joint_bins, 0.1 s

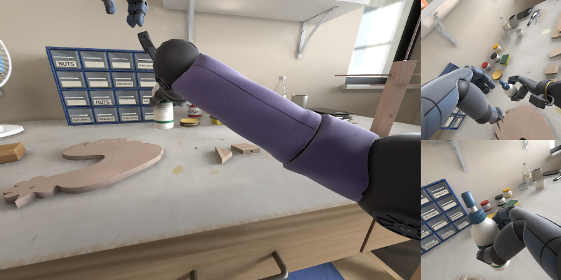R joints 61 -1 -45 81 -12 -69 120, 704 7 124, 66 59 -47, 67 -74 0, 41, tips 17 9 106, 26 65 106, 7 65 106. L joints 111 13 -67 63 75 -84 21, 640 60 295, 0 0 -100, -89 47 0, 43, tips 16 -11 106, 26 -70 107, 7 -70 107. Torso joints 286. Camera 257 -20 166, 92 -20 -33, -21 -98 0

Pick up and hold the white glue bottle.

129 128 119 133 128 121 135 80 128 128 128 128 128 128 128 128 128 125 125 128 120 129 132 117 134 128 128 128 128 128 128 128 128 128 128
